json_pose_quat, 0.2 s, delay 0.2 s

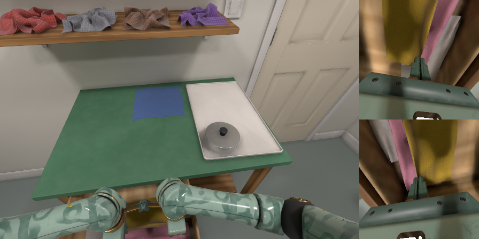R 304 -19 739, -1 1 -100, 100 0 -1, 2. L 305 148 737, 1 -1 -100, -100 -1 -1, 2. Base. Head -8 45. Camera 148 -11 1373, 70 -10 -71, -14 -99 0
{"right": {"position": [0.304, -0.019, 0.739], "rotation": [0.006, -0.706, -0.709, 0.001], "gripper": 0.002}, "left": {"position": [0.305, 0.148, 0.737], "rotation": [0.000, -0.709, 0.705, -0.006], "gripper": 0.002}, "base": [0.000, 0.000, 0.000], "head": [-0.140, 0.784]}

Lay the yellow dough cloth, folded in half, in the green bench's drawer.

{"right": {"position": [0.295, -0.020, 0.735], "gripper": 0.001}, "left": {"position": [0.296, 0.148, 0.733], "rotation": [0.000, -0.710, 0.704, -0.006]}}
